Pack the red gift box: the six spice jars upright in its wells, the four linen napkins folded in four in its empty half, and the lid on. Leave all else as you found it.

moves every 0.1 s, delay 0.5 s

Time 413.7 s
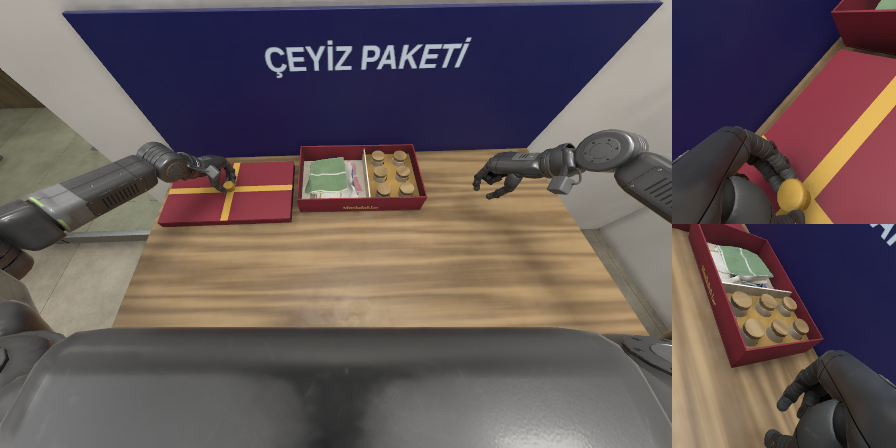C561 R598620337499600500434500575010t515529624i515565625m507544574r490541566l479539559e636564247 L414645363500600500476500403023t515474624i523434625m506438624r490460560l479461554e375574272 E500560

hold
L500498500i498513496r499499499l500499499
L500497500
L500495500
L500493500
L499492499
L500492499
L500493499
L500494500t502474491i499515495m500512495r500499499
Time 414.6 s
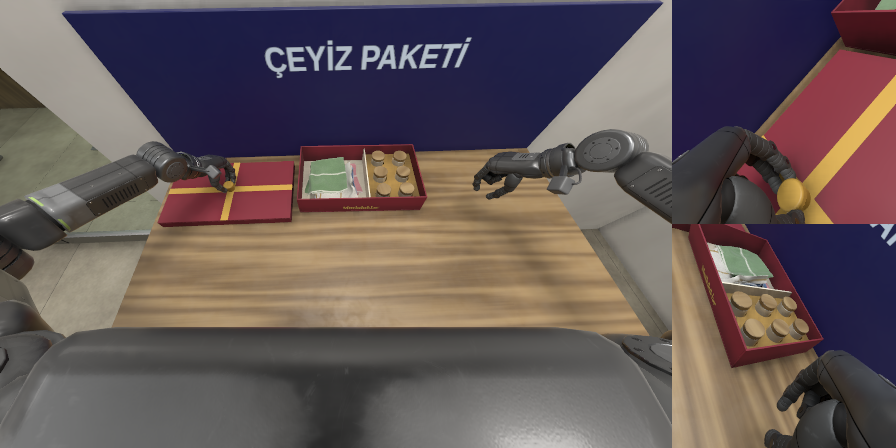C561 R598620337499600500434500575010t515529624i515565625m507544574r490541566l479539559e636564247 L414644363500600500476500403023t515474624i523434625m505438625r490458556l478458551e375574272 E500560

Lt503470489i498517494m500514494
Lt503468488i498518494m500514493
Lt503466487i497520494m500516493
hold
hold
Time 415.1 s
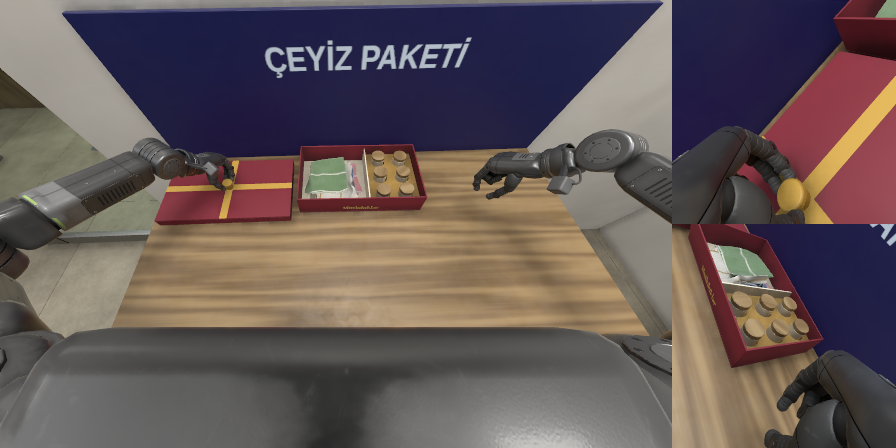C561 R598620337499600500434500575010t515529624i515565625m507544574r490541566l479539559e636564247 L414642363500600500476500403023t515474624i523434625m505438625r490458556l478458551e375573272 E500560

L500494499
L500489500
L501482500
L502478500t505465486i497519493
L502475501
